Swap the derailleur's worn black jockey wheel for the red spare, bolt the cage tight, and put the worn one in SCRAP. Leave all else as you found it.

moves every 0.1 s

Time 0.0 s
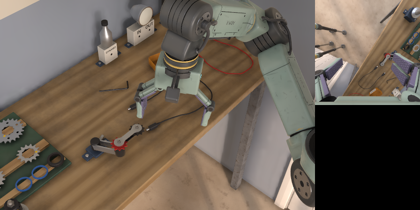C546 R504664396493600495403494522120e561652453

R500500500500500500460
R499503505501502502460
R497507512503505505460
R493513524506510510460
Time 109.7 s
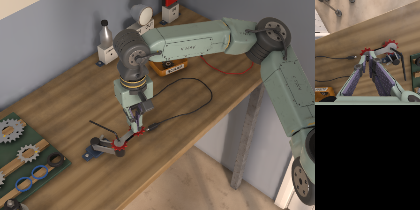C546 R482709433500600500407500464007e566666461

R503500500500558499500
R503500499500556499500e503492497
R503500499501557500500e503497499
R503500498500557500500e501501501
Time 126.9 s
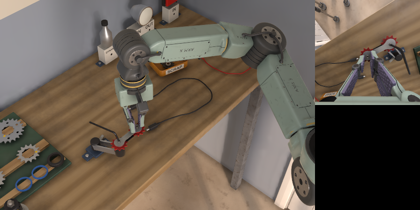C546 R482709433500600500409500459015e565670463

R497500498500443500500
R498500497500444500500e498500499
R498500498500443500500e499498499
R500499497500443500500
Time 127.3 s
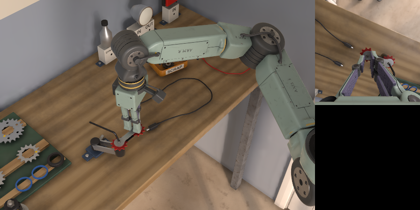C546 R481709432500600500472500404015e563670462

R500500497500446500486
R499501498500467500500
R500500499500489500500
hold
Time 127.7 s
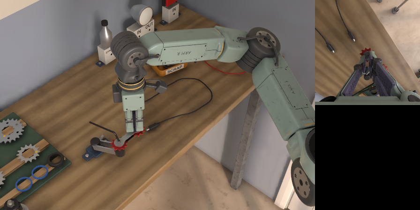C546 R481709431500600500512500401007e562674463

hold
hold
hold
hold
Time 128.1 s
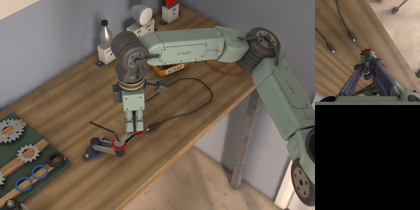C546 R481709431500600500512500401007e562674463

R500500500500504500500
R500500501500524500500
R500500502500545500500
R501500503500554500500
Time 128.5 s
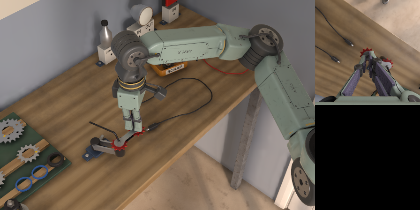C546 R481709432500600500467500406006e563672462

R501500503500557500500
R502500502500557500500e509481496
R502500502500557500500
R503500501500557500500
